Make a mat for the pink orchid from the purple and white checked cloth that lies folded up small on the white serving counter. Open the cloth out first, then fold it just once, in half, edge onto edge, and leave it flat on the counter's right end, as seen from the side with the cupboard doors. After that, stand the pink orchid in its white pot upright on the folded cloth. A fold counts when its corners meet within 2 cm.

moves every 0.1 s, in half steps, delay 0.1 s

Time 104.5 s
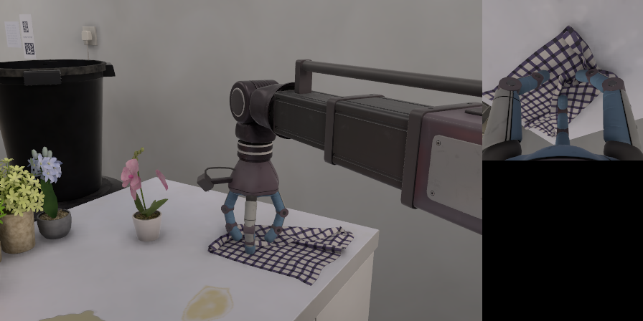C516 R505594447498600499512501599047t500470647i527515647m472516646e518532425

R508500504t500505500i495497500m503498501
R508500504t500506500i495497500m504498501
R508500504499500503500t500506500i495497500m504498500
R507500502t500506500i495497500m504498500
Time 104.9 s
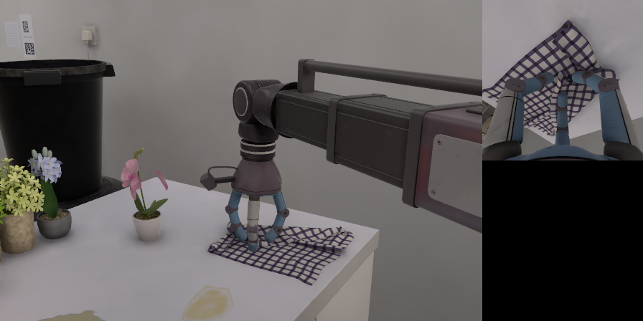C516 R506594447497600499512501599034t500477647i522512647m477513646e519532426

R507500502t500506500i495497500m504498500
R507500502499498503500t500506500i495497500m504498501
R508500504t500506500i494497500
R508500504499500503500t500506499i494498499m504498500
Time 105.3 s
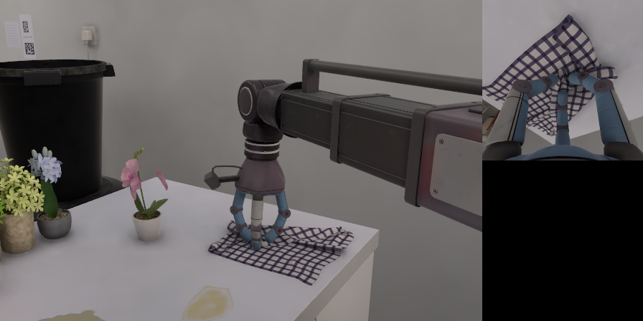C516 R507594448496600498511502599022t500485647i517509647m482511647e521532427

R506500504499500503500t500506500i494497499m504497500
R508500504499500503500t500505500i494497499m504498500
R508500504499500503500t500505500m504498500
R508500504499500503500t500505500i496498500m504498500
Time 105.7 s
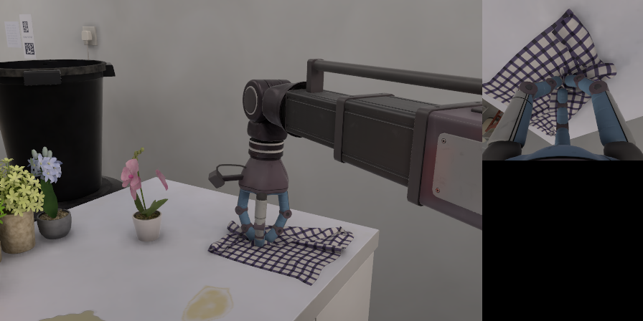C516 R509594449495600498512503599009t500491647i511506647m486508646e523532427

R508500504499500504500t500506500i496498500m504498500
R508500504499500504500t500506499i495497499m504498500
R508500504i494496499m504498500
R505500503499500503500t500503498i498498499m505497500
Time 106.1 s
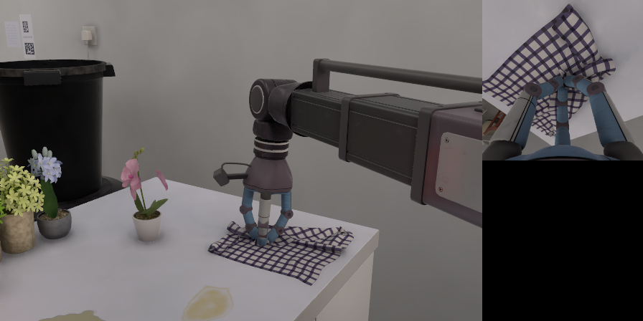C516 R510593449492600497512504599006t500493648i510506648m489507647e525532428

R503502501498500501500
hold
Rt500509496i489495495m507496496
Rt500514493i483491491m512492492
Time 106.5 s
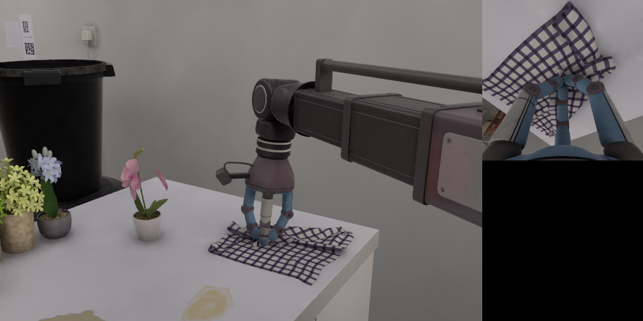C516 R510594449492600497512504599004t500493648i510505648m491506647e526532429

Rt500517491i479489487m517490489
hold
hold
R501496502m516489489
